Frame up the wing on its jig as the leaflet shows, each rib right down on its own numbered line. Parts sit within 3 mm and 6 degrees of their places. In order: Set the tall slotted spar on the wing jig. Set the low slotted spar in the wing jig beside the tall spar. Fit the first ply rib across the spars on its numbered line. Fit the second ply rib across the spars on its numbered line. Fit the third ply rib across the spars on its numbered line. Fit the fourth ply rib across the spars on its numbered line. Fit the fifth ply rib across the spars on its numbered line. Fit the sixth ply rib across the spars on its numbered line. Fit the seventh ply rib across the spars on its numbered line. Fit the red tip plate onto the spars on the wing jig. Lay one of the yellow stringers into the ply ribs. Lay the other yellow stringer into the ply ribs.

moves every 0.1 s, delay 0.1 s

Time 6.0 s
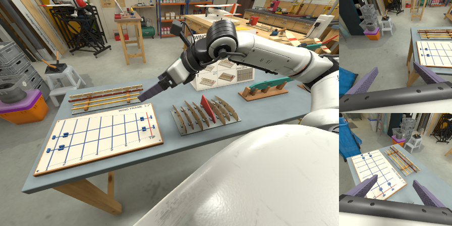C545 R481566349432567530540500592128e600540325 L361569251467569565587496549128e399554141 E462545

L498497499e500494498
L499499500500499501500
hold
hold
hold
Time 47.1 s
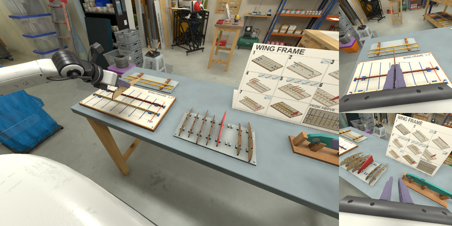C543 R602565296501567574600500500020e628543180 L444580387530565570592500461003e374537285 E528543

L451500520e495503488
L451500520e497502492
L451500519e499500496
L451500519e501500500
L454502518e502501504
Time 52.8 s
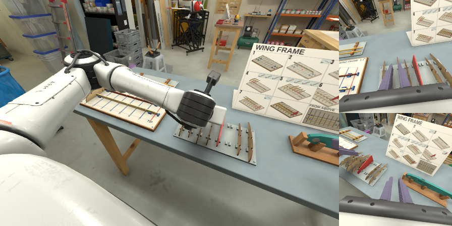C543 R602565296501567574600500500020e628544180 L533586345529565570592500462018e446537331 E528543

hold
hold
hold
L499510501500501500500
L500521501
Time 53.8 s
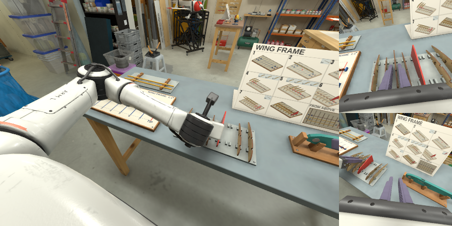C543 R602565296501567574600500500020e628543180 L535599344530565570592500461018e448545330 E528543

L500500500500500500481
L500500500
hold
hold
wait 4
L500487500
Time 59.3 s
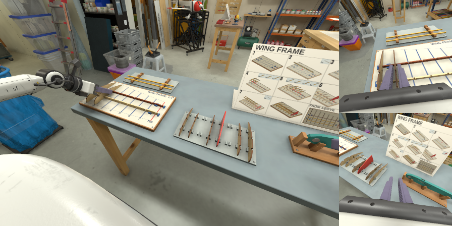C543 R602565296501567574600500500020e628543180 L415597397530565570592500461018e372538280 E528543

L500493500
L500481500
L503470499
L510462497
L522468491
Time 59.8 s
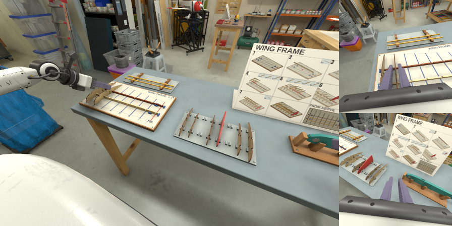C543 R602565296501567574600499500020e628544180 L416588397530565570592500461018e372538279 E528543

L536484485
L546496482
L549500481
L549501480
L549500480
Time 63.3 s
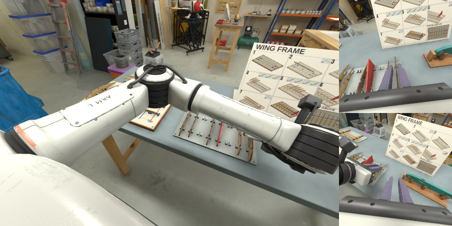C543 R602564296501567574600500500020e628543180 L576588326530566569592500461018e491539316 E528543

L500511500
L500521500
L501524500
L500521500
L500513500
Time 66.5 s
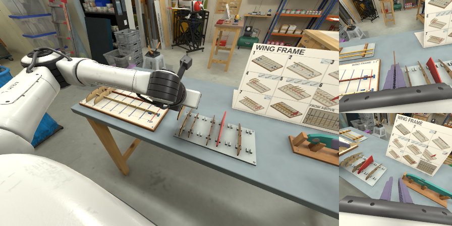C543 R602565296500567574600500500020e628543180 L514580357530566569592500460003e423535327 E528543

L451500523
L451500523
L451500523
L450500523
L450500522
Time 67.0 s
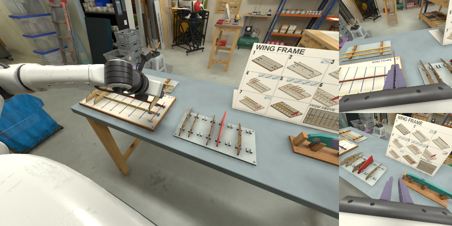C543 R602564296500567574600500500020e628543180 L486580369530566569592500460003e394536312 E528543

L450500521
L450500521
L450500520
L450500520
L450500521
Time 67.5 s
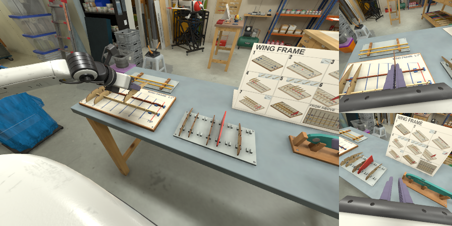C543 R602564296500567574600500500020e628543180 L458580380530566569592500460003e378537292 E528543

L450500521
L450500520
Re500500499 L453502519500499501500e494503487
L464511515e498503493
L477521510e499501496
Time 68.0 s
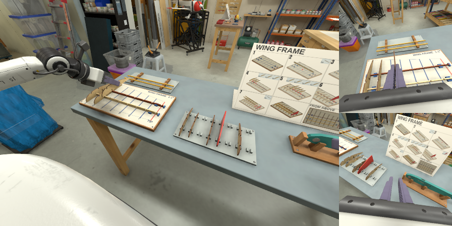C543 R602564296501567574600500500020e628543180 L431581391530566569592500461003e373537280 E528543

L488525504e500500498
L496524500500500500500e501500500
L500514500e501500501
L501504500e501500501
Le501500500
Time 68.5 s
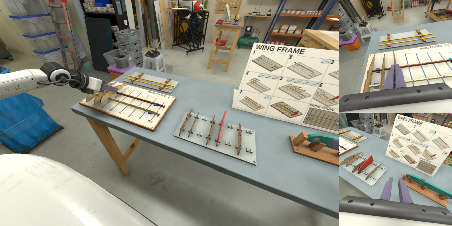C543 R602564296501567574600500500020e628543180 L427591392529566569592500461003e372537280 E528543

hold
hold
L500502500
L500504500
L500506500
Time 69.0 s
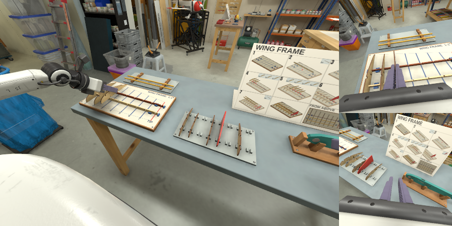C543 R602565296501567574600500500020e628543180 L427592392529566569592500461003e372537280 E528543

L500507500
L500508500
L500508500
L500507500
L500506500
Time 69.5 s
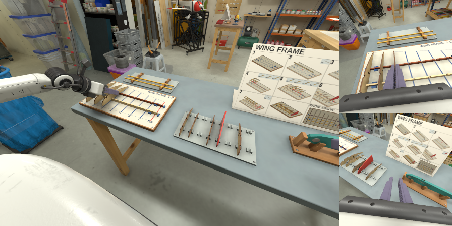C543 R602565296501567574600500500020e628543180 L427596392529566569592500461003e372537280 E528543

hold
hold
hold
hold
L500501500500500500515
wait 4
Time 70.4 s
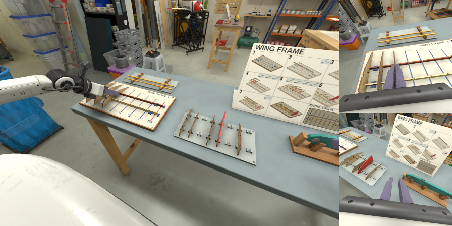C543 R602565296501567574600500500020e628543180 L427597392529566569592500461014e373537281 E528543

hold
L500498500
L500488500
L502477499
L515474494
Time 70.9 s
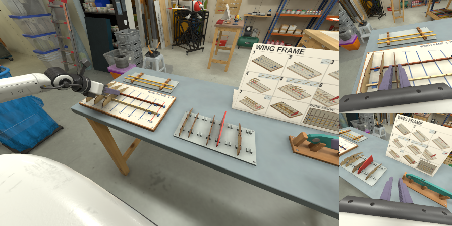C543 R602565296501567574600500500020e628543180 L427594392529566569592500461018e372537280 E528543

L529477489
L539486485
L545495482
L548499481
L548500481
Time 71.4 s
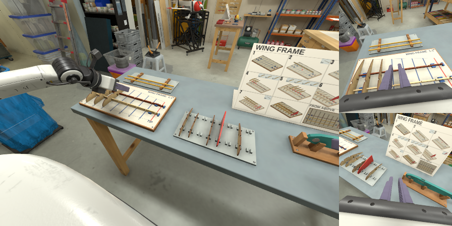C543 R602565296501567574600499500020e628543180 L446586385529566569592500461018e374537283 E528543

L547499481
L547499481
L548499480499500500500
Re500500501 L548499480e526497534
L547499480
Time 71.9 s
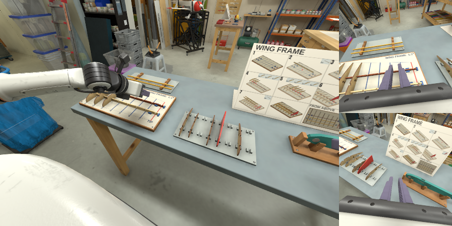C543 R602565296501567574600499500020e628543180 L473585375529567569592500461018e382538298 E528543

L546499479
L546500478
Re500500501 L546499477e542497532
L545499475e546497529
L543499474e548498525
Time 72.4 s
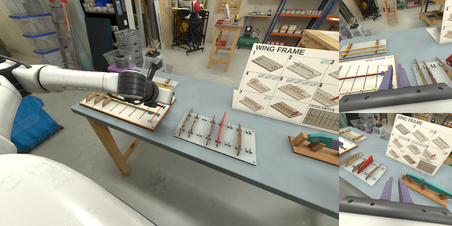C543 R602565296501567574600499500020e628543180 L499584363529566569592500461018e402536317 E528543

L541500473e549499521
L537502475e548499516
L525508482
L513513490
L505510496
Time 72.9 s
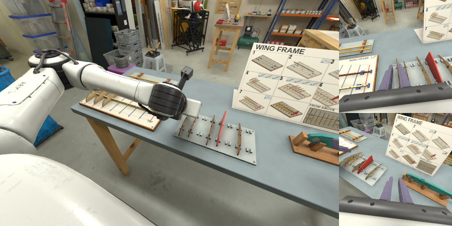C543 R602564296501567574600500500020e628543180 L517586351529567569592500461018e426536328 E528543

hold
L500501500
hold
L500502500
L500511501
L500520501
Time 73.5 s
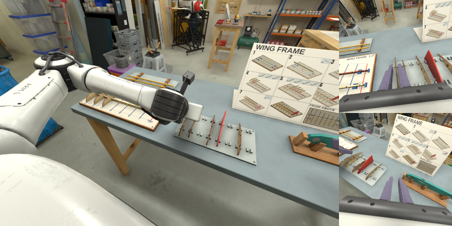C543 R602564296501567574600500500020e628543180 L518588351529567569592500461018e428538329 E528543

L500523501
L500521500500501500500
L500513499
L500504500
hold
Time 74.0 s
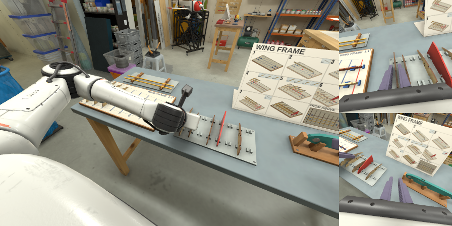C543 R602564296501567574600500500020e628543180 L518599351530567568592500460018e428543328 E528543

L500500500500500500482
hold
hold
hold
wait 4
L500488500
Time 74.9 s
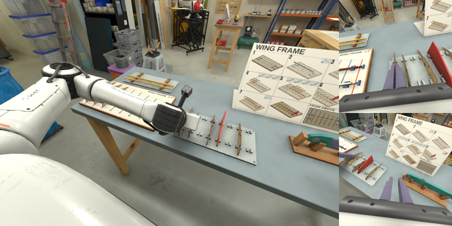C543 R602564296501567574600500500020e628543180 L518599351530567568592500460003e428543328 E528543

L497477502
L486476509e482484496
L474481518
L465488524
L460495526
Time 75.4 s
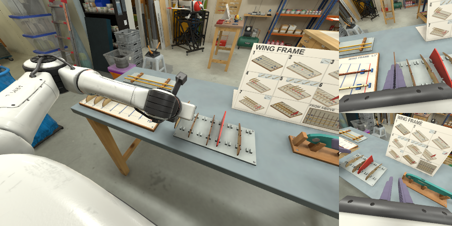C543 R602565296500567574600500500020e628543180 L512590355530567568592500460003e419538326 E528543

L457499525
L456500523
L455499522
L455499522
L455499521
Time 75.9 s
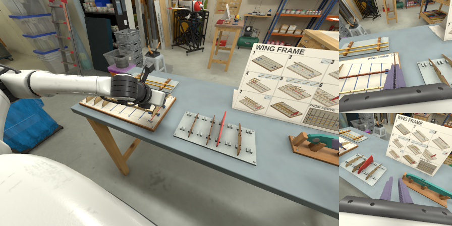C543 R602565296500567574600500500020e628543180 L488588368530567568592500460003e394538311 E528543

L454499520
L453499519500499501500
L454499518
L454499519
L454499519
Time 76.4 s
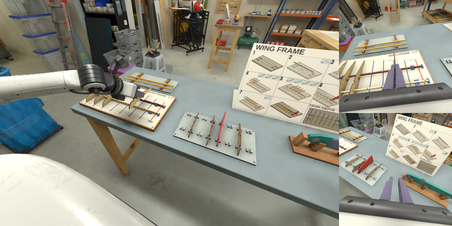C543 R602565296501567574600500500020e628543180 L462588378529567568592500461003e379537293 E528543

L456500518
Re499500500 L460502516e492503483
L472508511
L486513506
L494511502
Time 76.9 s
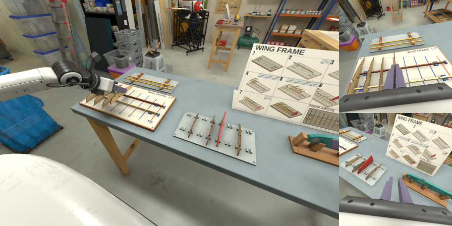C543 R602565296501567574600500500020e628544180 L441588386529567569592500461003e373538282 E528543

hold
hold
hold
L500502500
L500504501500500499500
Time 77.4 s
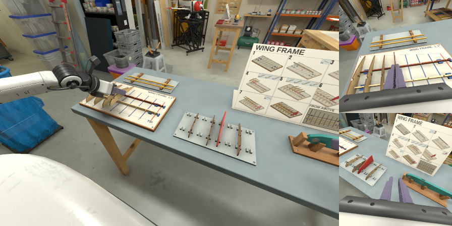C543 R602565296501567574600500500020e628544180 L439592387529567569592500461003e373538282 E528543

L500506501
L500507500
L500508500
L500508500
L500507500
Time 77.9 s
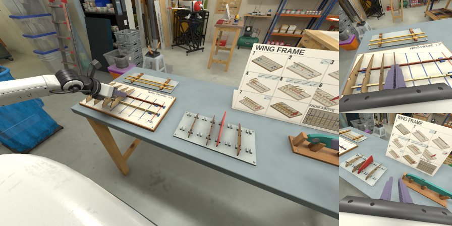C543 R602565296501567574600500500020e628544180 L439596387529566569592500461003e373538283 E528543

L500506500
L500506499
hold
hold
L500501500499500500515
hold
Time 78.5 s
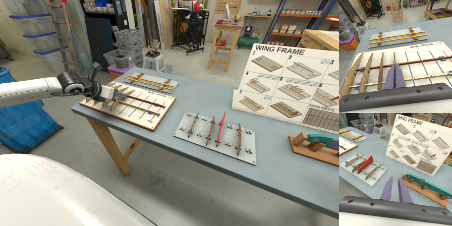C543 R602565296501567574600500500020e628544180 L439597387529566569592500461003e373538283 E528543

hold
hold
hold
hold
L500497500
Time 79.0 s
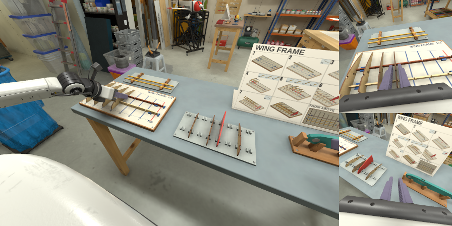C543 R602565296501567574600500500020e628544180 L439598387529567568592499461018e373538283 E528543

L500488500
L501477500
L505466498
L513462495
L528474489
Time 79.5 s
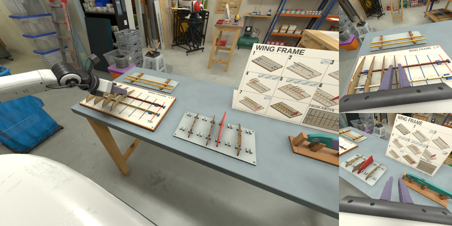C543 R602565296501567574600500500020e628544180 L440588387529567568592499461018e373538282 E528543

L541491484
L547498482
L548500481
L547501481
L547500481
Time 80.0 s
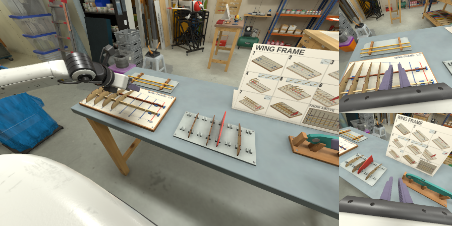C543 R602565296501567574600499500020e628544180 L461581379529567568592499461018e378537292 E528543

L547500480
Re500500501 L547501479e531496534
L547500479e536493534
L547499479e539495533
L546501478
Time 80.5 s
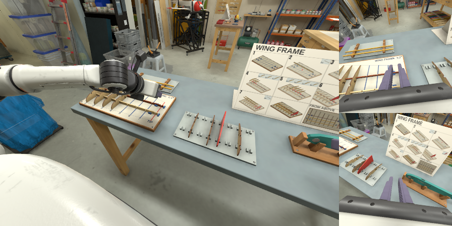C543 R602565296501567574600499500020e628544180 L488581368529567569592499461018e394535311 E528543

L545500478
L545500477
L546500477
L545500476e556494516
L544500475e557494511
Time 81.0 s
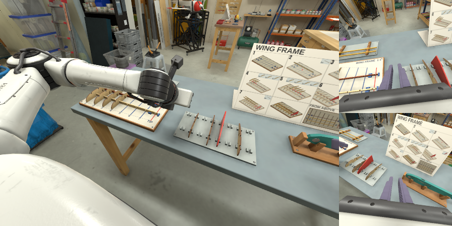C543 R602565296501567574600499500020e628544180 L513581356529567568592499461018e420535327 E528543

L544500475500501501500
L544501475
L540505478
L533510481
L520516489
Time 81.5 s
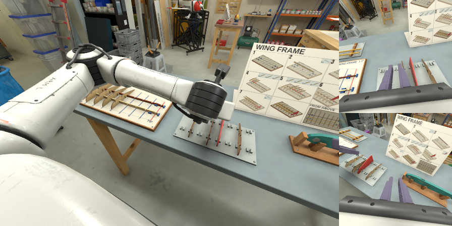C543 R602564296501567574600499500020e628544180 L538582343529567568592500461018e451534330 E528543

L508519496
L501512499
hold
L500500500
hold
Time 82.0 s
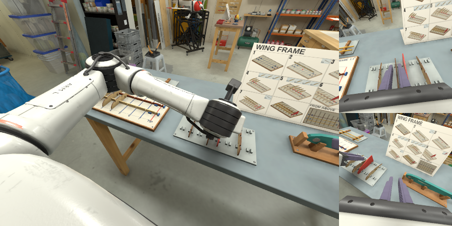C543 R602564296501567574600499500020e628544180 L543588340529567568592500461018e457538330 E528543

hold
hold
L500510500e500501500
L500521501
L500524501
L501522500
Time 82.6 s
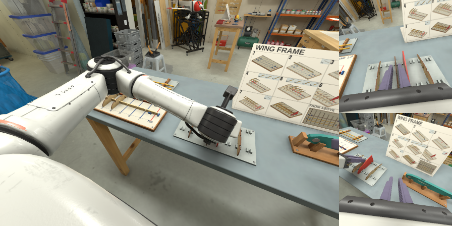C543 R602565296501567574600500500020e628544180 L543594341529567568592500461018e458539330 E528543

L500513500
hold
L500500500
L500500500500499500482
hold
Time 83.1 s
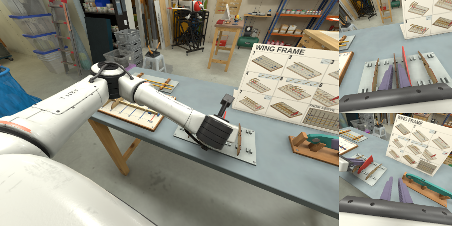C543 R602565296501567574600500500020e628544180 L543599341529567568592500461018e458543329 E528543

hold
hold
hold
hold
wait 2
L500487500
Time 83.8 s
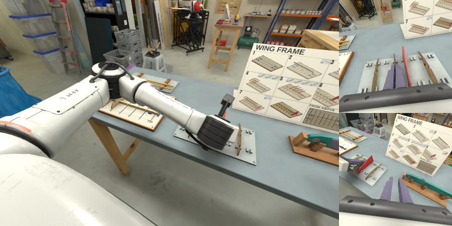C543 R602565296501567574600500500020e628544180 L543599341529567568592500461003e458543329 E528543

L500473500
L497461501
L492457504e486475503
Re500499500 L476470513e469481504
L461487522500500500500e450493504
